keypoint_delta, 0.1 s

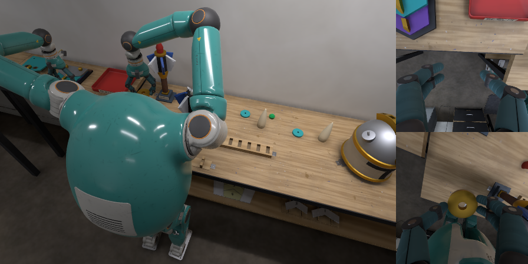R -242 686 806, 0 100 0, 99 0 14, 52, tips 0 -35 145, 12 34 146, -12 34 146. L -661 751 957, 0 100 1, 96 0 -29, 68, tips 0 43 146, 12 -42 147, -12 -42 147. Base. Camera 948, 0 77 64, 100 0 0

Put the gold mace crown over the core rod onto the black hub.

R526449494504500507497500489t500501501i500499500m500499501 L500500500496500502504499499t500500500i500500500m500500500 B500500500
